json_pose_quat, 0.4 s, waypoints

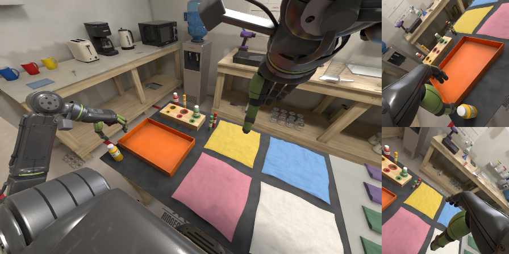R 359 33 381, 0 0 -100, 100 0 0, 96, tips 15 -12 123, 21 106 124, 4 106 125, -13 107 122, -28 104 102. L 250 499 159, 1 0 -100, -94 34 -1, 59, tips 15 -9 125, 24 -84 125, 6 -84 126, -10 -40 66, -21 -39 60. Base. Head 30 45. Camera 91 43 559, 62 35 -71, 49 -87 0
{"right": {"position": [0.359, 0.033, 0.381], "rotation": [0.000, -0.707, -0.707, 0.001], "gripper": 0.096, "thumb": [0.015, -0.012, 0.123], "index": [0.021, 0.106, 0.124], "middle": [0.004, 0.106, 0.125], "ring": [-0.013, 0.107, 0.122], "little": [-0.028, 0.104, 0.102]}, "left": {"position": [0.250, 0.499, 0.159], "rotation": [0.005, -0.576, 0.817, -0.005], "gripper": 0.059, "thumb": [0.015, -0.009, 0.125], "index": [0.024, -0.084, 0.125], "middle": [0.006, -0.084, 0.126], "ring": [-0.010, -0.040, 0.066], "little": [-0.021, -0.039, 0.060]}, "base": [0.000, 0.000, 0.000], "head": [0.515, 0.783]}

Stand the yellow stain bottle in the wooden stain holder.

{"left": {"position": [0.211, 0.515, 0.123], "rotation": [0.000, -0.538, 0.843, -0.004], "gripper": 0.060, "ring": [-0.010, -0.041, 0.065]}}
